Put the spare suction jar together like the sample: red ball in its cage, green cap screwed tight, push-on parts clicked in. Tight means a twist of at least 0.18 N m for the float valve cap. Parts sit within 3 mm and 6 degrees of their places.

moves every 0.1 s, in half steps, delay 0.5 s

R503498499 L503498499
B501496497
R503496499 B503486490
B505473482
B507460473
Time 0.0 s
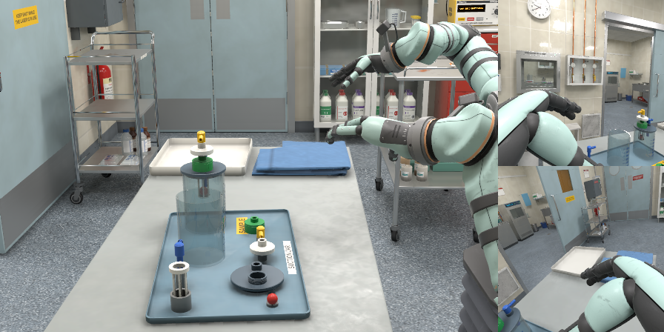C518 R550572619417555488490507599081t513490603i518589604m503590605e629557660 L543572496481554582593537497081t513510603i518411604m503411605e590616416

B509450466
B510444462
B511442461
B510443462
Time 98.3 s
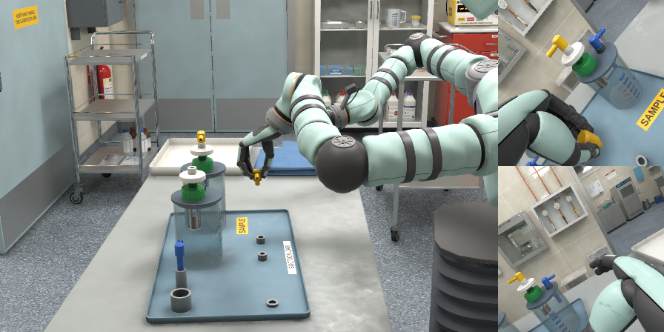C518 R527605645444524421419500558081t513472591i518607592m503608593e618568713 L501609589500600500599500484011t512475605i518451606m503452605e539582513

L433460448499514502500
L439466451499514502500
L458490464501510503500
L479512481
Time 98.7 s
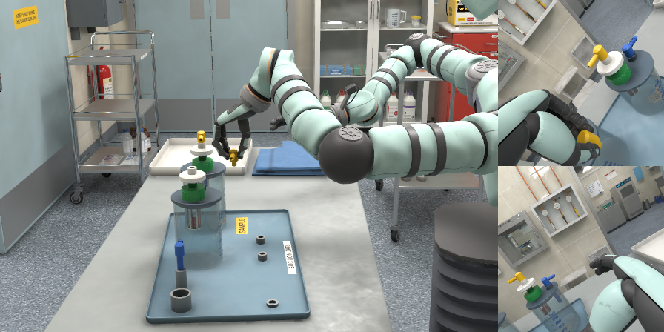C518 R527605645444524421419500558081t513472591i518607592m503608593e618568713 L487598578501600500597499474011t512475605i517451606m503452605e540579509

L493512492499502502500
hold
hold
hold
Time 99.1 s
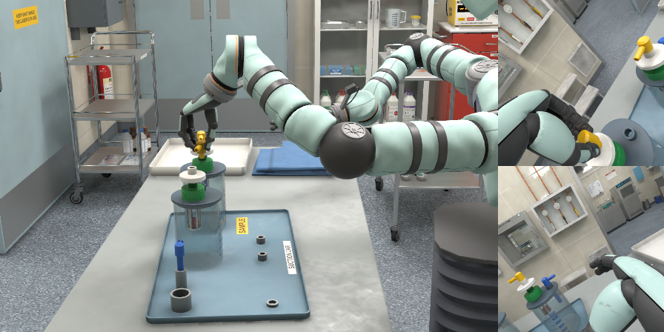C518 R527605645444524421419500558081t513472591i518607592m503608593e618568713 L474591568502600500594498465011t512475605i517451606m504452605e539577509

L503498499
hold
L503500499502500504500
L505504499507500508500t503485495
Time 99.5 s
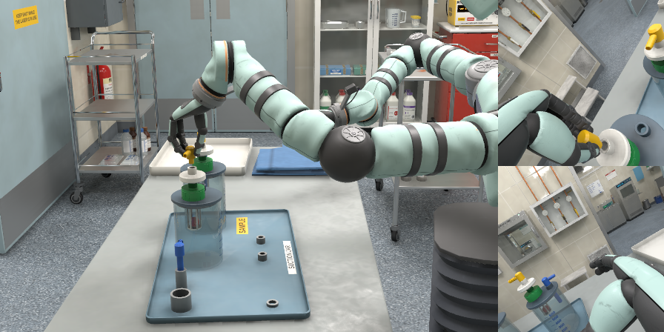C518 R527605645444524421419500558081t513472591i518607592m503608593e618568713 L470593565501600500593499462011t512475605i517451606m504452605e540579509

L505508499508500509500
L505510499
L504510498
L503512499
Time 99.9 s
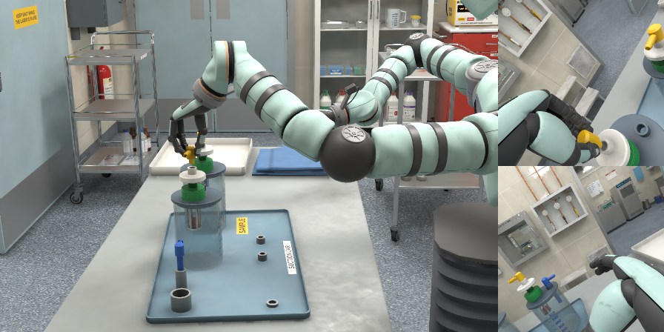C518 R527605645444524421419500558081t513472591i518607592m503608593e618568713 L470594566500600500593500463011t512475605i517451606m504452605e540580508

L502510501
hold
hold
L504498498502500504500t501488497i500509497m500503498
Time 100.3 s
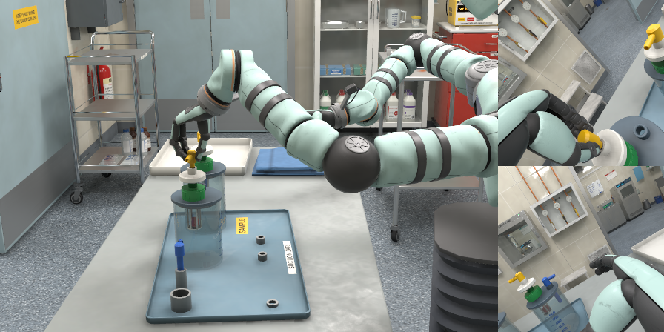C518 R527605644444524421419500558081t513472591i518607592m503608593e618568713 L471596566496600504593506463011t513475605i517451606m504452605e541582505

L504498498503500506500t500496499i500503499m500501499
Lt500501500i500499500m500499500
L503498499501500503500t500501500i499499500m500499500
Lt500502500i499498500m500498500
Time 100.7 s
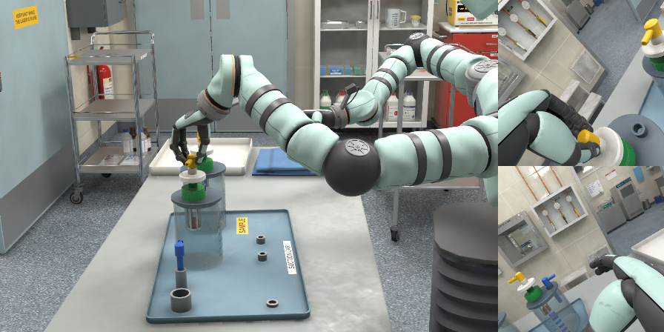C518 R527605644444524421419500558081t513472591i518607592m503608593e618568713 L471598566496600504593506463011t513475605i517451606m504452605e541584505

L503494499t500502500i500498500m500498500
L503482499t500506500i500493499m500493500
L503472499501494498500t500506500i500491499m500491500
L503476499499478495500t500503500i500494499m500493500
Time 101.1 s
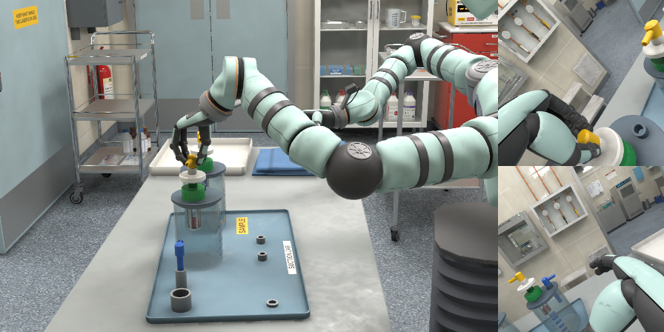C518 R527605645444524421419500558081t513472591i518607592m503608593e618568713 L471598566493600505592509463013t513476605i518450606m504451605e541584503

L502484501497464494500t500499500
L502488504495456493500
L503490502496454491500
L503492499497462494500
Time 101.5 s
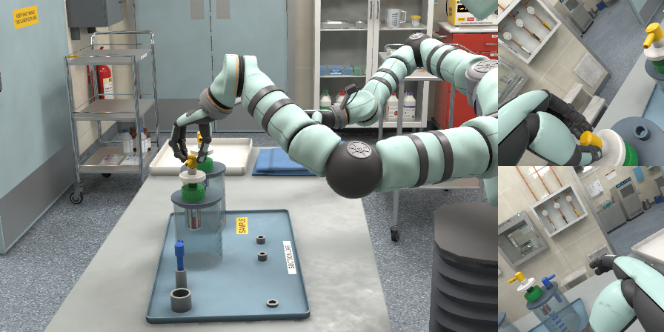C518 R527605645444524421419500558081t513472591i518607592m503608593e618568713 L471596566492600505593509463021t513480605i517445606m504446605e541584503

L503492499496474495500
L503494499498486496500
L503496499
hold
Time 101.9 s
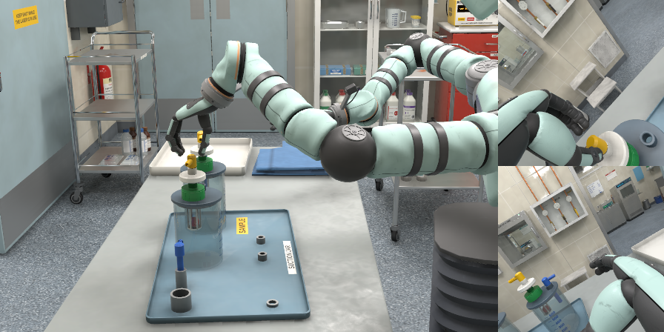C518 R527605645444524421419500558081t513472591i518607592m503608593e618568713 L471593566497600502599503490027t513480605i517441605m504441605e540579508

hold
L504498498501500503500t500496500i501503500m500503500
L504500498t500493500i501505500m500505500
Li500505500m500505500
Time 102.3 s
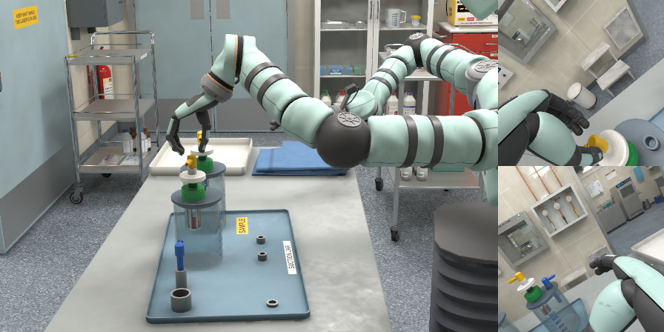C518 R527605645444524421419500558081t513472591i518607592m503608593e618568713 L471592566501600500600499507026t513480605i517441605m504441605e539575513

Lt500494500i500505500m500505500
Lt500495500i500505500m500505500
Lt500495500i500505500m500505500
Lt500495500i500505500m500505500
L503498499t500494500i500505500m500505500
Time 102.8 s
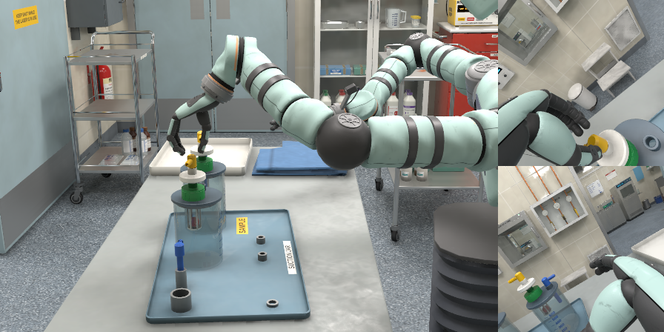C518 R527605645444524421419500558081t513472591i518607592m503608593e618568713 L471592566500600500600500507021t513477605i518443605m504443605e539575513

L503502499t500494500i500505500m500505500
L503506499i500506500m500505500
L503510499t500494498i500504499m500502499
L503516499t500493497i499504498
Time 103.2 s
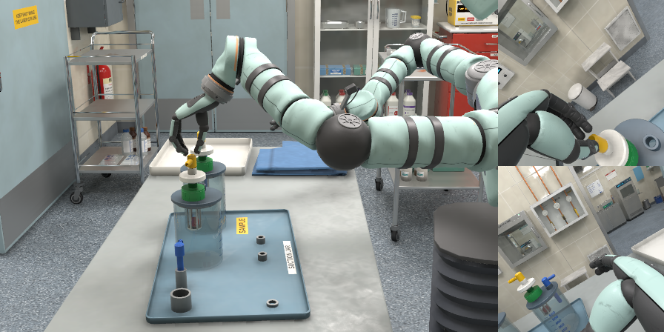C518 R527605645444524421419500558081t513472591i518607592m503608593e618568713 L471592566500600500600500507007t513470605i518450605m504450605e539575513

L503522499
L500526500m500503499
L500530500
L500532500
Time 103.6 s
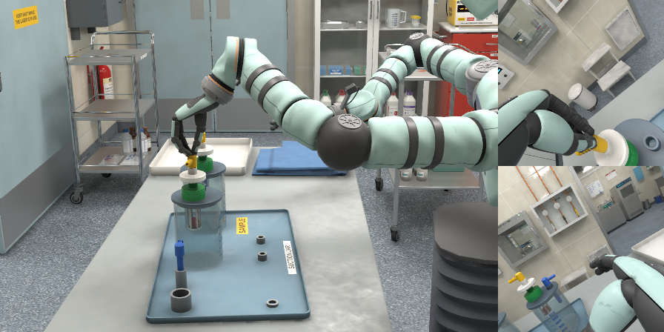C518 R527605645444524421419500558081t513472591i518607592m503608593e618568713 L471593566499600500600501507000t513465605i518455606m504454606e539576513

hold
L500530500
L498522499
L498514499
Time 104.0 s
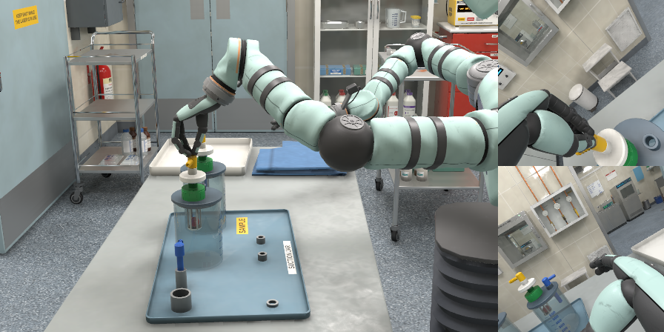C518 R527605645444523421419500558081t513472591i518607592m503608593e618568713 L471593566498600500600502507000t513464604i517455605m503452605e539576513

L501504498
L503496499
L503490499
L504488498
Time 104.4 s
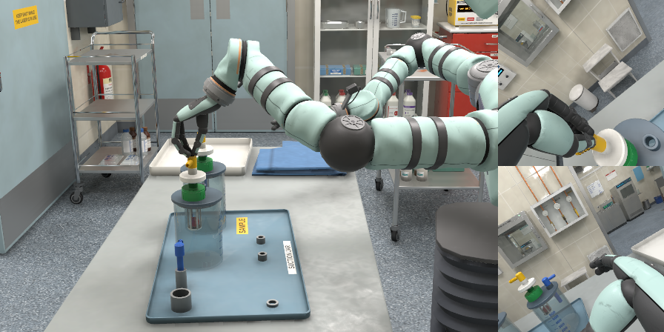C518 R527605645444523421419500558081t513472591i518607592m503608593e617569713 L471593566498600500600502507000t513464604i517455605m503452605e539577513

L505490499t501494498m500502499
Lt501493497i500504498m500502499
L503496499t501492497i500505498
Lt502491497i500506498m500502499
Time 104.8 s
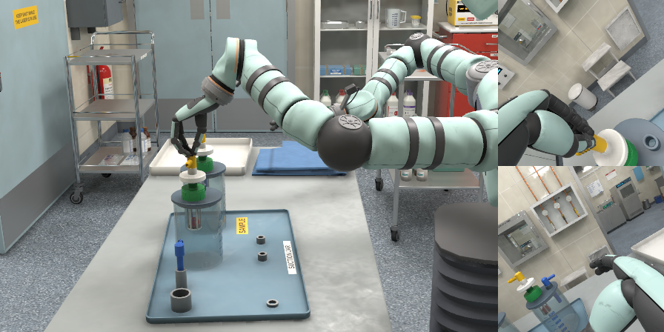C518 R526605645444524421419500558081t513472591i518607592m503608593e618569713 L471593566499600500600501507000t513464604i517456605m503453605e539576513

R500498496 L501496498
R492504477 L503490499t501499499i500500499m500497500
R483510453500502500500 L504482500500502500500t501513501i500489500m500488501
R479518428500506500500 L505482507498508499500t500522501i500482500m500486501
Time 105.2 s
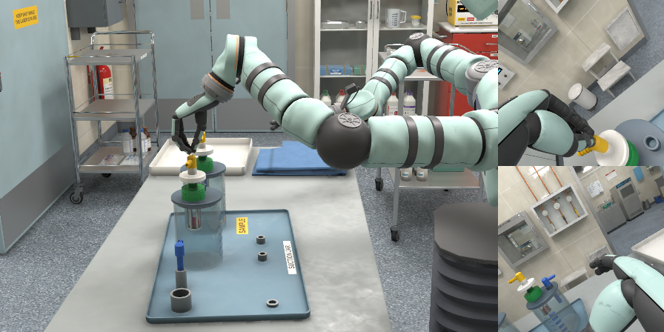C518 R527605645444524421419500558081t513472591i518607592m503608593e618568713 L471592566499600500600501507000t512463604i517455605m503455604e539575513

R480522407499510502500 L506486517496516500500t500521501m500484501
R476526398499510502500 L508494526496524500500t500514500i500490500
R472526396500510500500 L510504531494528499500i500496500
R466526399500512500500 L510510534493530500500
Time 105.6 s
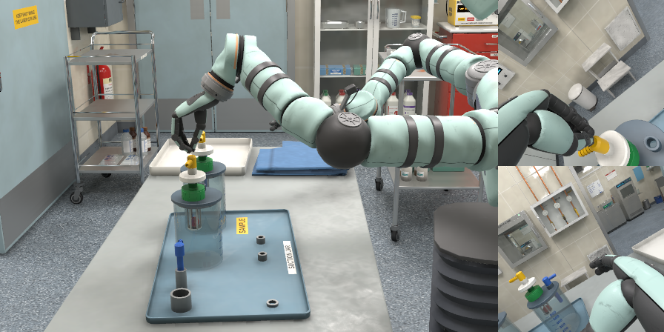C518 R525606641444524421419500558081t513472591i518607592m503608593e612570711 L471591566499600500600501507000t512462604i518454605m503454604e539574513

R457526406499512502500 L510514534492530502500
R448526410499510502500 L510528527495522501500
R441526415499510502500 L507542516497512501500
R434526422499512502500 L504548505
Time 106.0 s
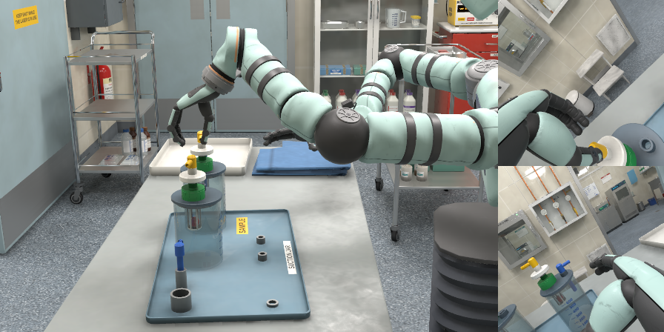C518 R520611621438523425423500563081t513472591i518607592m503608593e591579698 L472589571500600497600500493033t513483605i518437605m503438605e538574517

R427524430499512502500 L503550502500502500500
R422524434499510502500 L504546500
R422522439500510500500 L504542500
R432518449 L503536502
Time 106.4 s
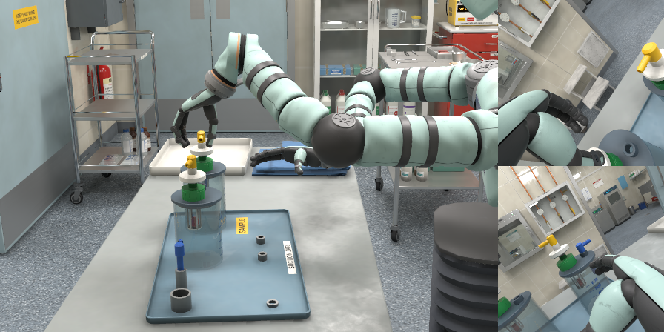C518 R511617603433522429427500569081t513472591i518607592m503608593e579588683 L473593577498600492597500475035t513485604i518437605m503436605e538577518

R445512459500504500500 L503528502
R451508465 L503522502
R454508468 L503516502
R459508471 L503514502
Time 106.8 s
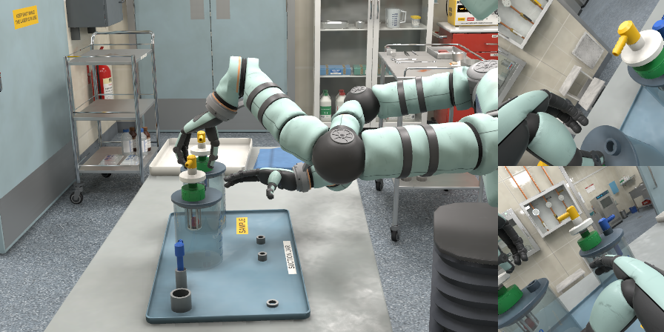C518 R492624584427521435434500575081t513472591i518607592m503608593e569596654 L474606577498600491596499473035t513485604i518437605m503436605e538585516

R467504476 L504510500
R481500489 L504504500
hold
hold
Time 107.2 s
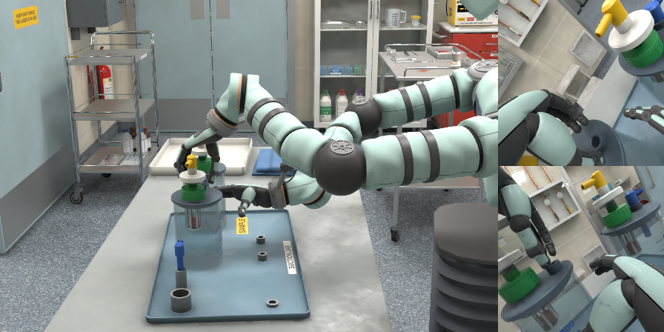C518 R480628574425521437436500577081t513472591i518607592m503608593e569597636 L474612577498600491596500473035t513485604i518437605m503436605e538588516

L502496504
hold
hold
hold
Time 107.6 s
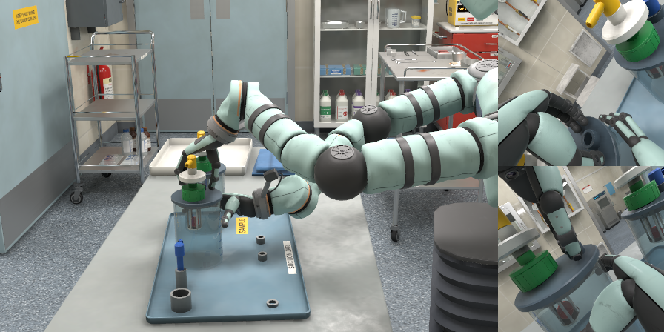C518 R474630569425521437436500577081t513472591i518607592m503608593e571598627 L474615577498600492596500473035t513485604i518437605m503436605e539589515

R504494505 L505496503
hold
hold
hold
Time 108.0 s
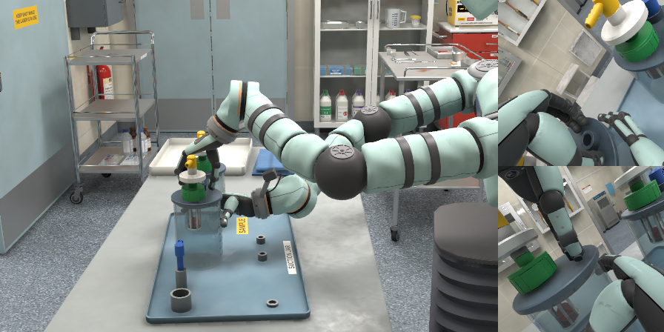C518 R473630569425521437436500577081t513472591i518607592m503608593e571598627 L474615578498600491596499473035t513485604i518437605m503436605e539589516

hold
R503498502t500504504i500494504m500495504 L502496501t500494500i500505500m500506500
Lt500489500i500511500m500511500
Ri500495504m500495504 Lt500492499i500505499m500503499
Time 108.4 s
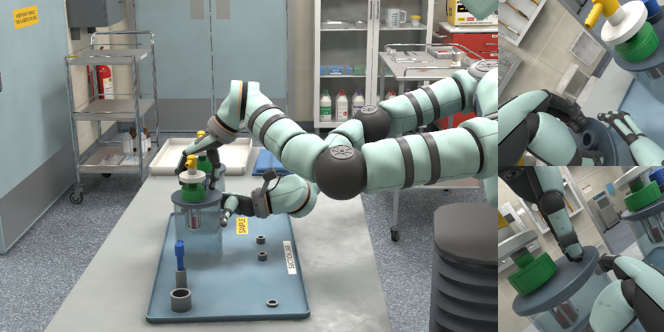C518 R473629570425521438436500577081t513472591i518607592m503608593e571598627 L474615578498600491596499473035t513485604i518437605m503436605e539589516

Rt500502501i500496503m500495503 Lt500499500i500501500m500502500
Rt500502501i500496503m500495504 Lt500502500i500503500m500503500
Rt500502501i500495503m500495503 Lt501491498i499507499m500505499
R503496502t500503502i500501500m500495503 Lt502478493i499515495m500508497
Rt500503502i500501499m500494503 Lt503469487i499519492m501510496
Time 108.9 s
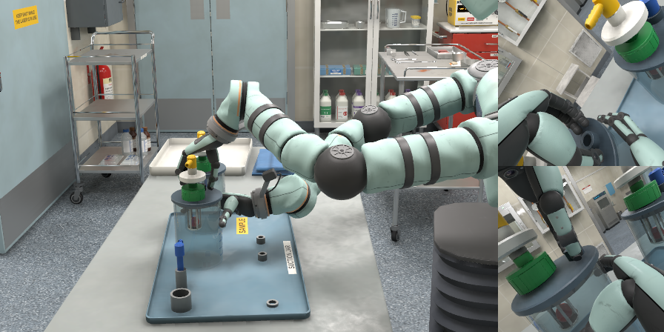C518 R473630570425521437436500577081t513474594i518603595m503605596e571598627 L474615578498600492596499473027t513480604i518441605m503441606e539589516

Rt500504503m500495503
Rt500504503m500500499 Li499517493m501510496
Rt500504502m500501499
Li500517493
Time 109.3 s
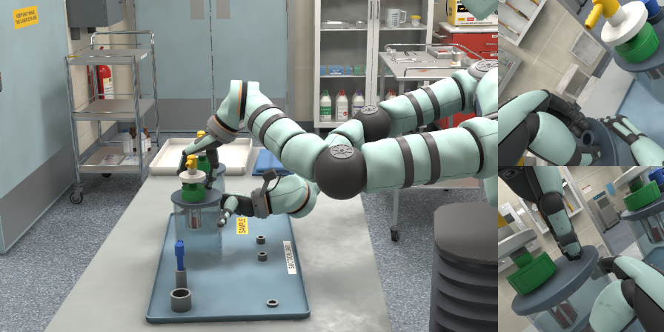C518 R473630570425521438436500577081t513477596i518599598m504598600e571598627 L474615578498600491596499473017t513476604i517447605m503447605e539589516

R503496502t500503501i500501500 Lt503476489i501516493m500510496
Lt502478491i501515495m500509497
L501496503500496500500t501481493i499512496m500508497
Rt500502501 L498496503500494500500t501484494i499511496m500507497
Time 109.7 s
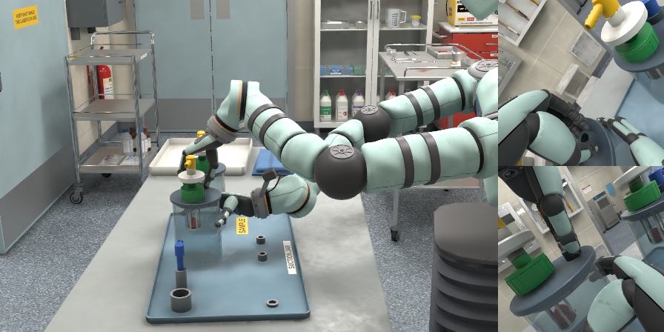C518 R473630570425521438436500577081t513481599i518600597m504596602e571598627 L474615578498600492596500473012t513472603i517449604m504447605e539589516

L496496502500494500500t500487496i499508497m500505498
L495496504500492500500t500490497i500505498m500504499
L495496504500492500500t500491498i500504499
L496498502500492500500t500491497i500503499m501503499
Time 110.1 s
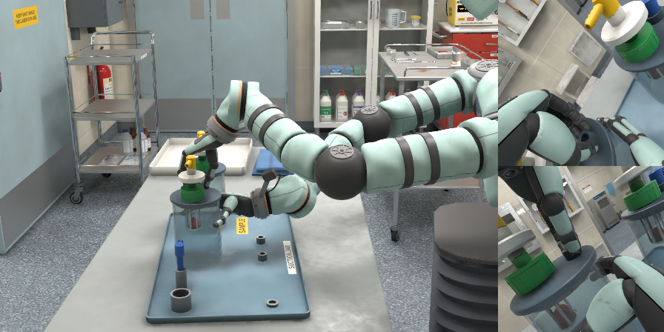C518 R473630570425521437436500577081t513484600i518601597m504597601e571598627 L474615578498600492596500473012t514472603i518449604m503447605e539589516

L499498502t501490497
Rt500499499i499496502m500497501
Rt500509502i499490504m500493501 Lt502485495i499506498m500504498
Rt500521504i499483506m500489502 Lt503481493i499509497m500506497
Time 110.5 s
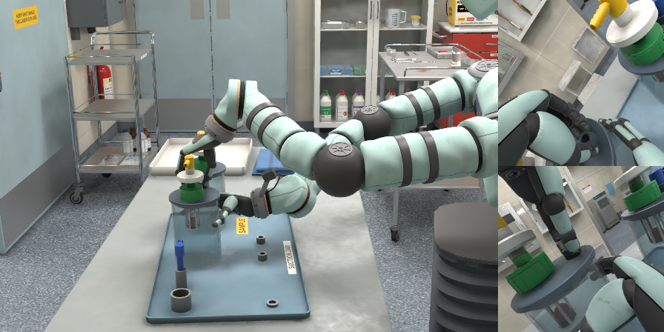C518 R473630570425521437436500577081t513486601i518601597m504599601e571598627 L472615578499600492598499478013t513474604i518449604m503447605e538588518

Rt501529503i499479506m500486502 Lt503479492
Rt501524502m500488502 Lt503477491i499510496m500508497
hold
Ri500481505m500488502 L499498502500492500500t503478492
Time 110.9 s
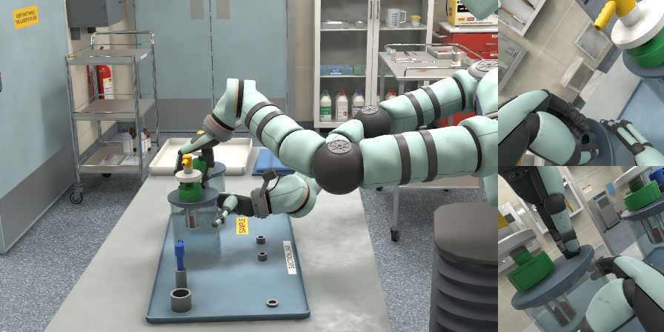C518 R473630570425521437436500577081t513486601i518601597m504599601e571598627 L472615578499600492598499481014t512475604i518449604m504448605e538588519

L496498502499484502500t504480493i500509497m501507497
L495498501499482502500t504482494i500507498m501506498
L495498501502482501500t504485495i500504499m501505498
Lt504488497i500501500m500503499
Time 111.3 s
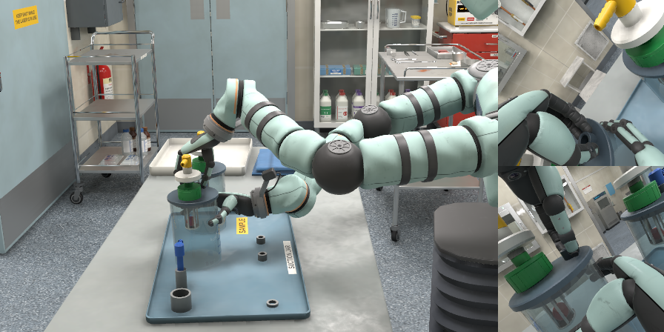C518 R473630570425521437436500577081t513495603i518596599m504596601e571598627 L472615578499600491598499481012t512474604i517451604m503448604e538588519

L499500502499496502500t505490498i500498501
Lt505492499i500497501m500501500
Lt505492499
Lt505493499i500499500m500499500
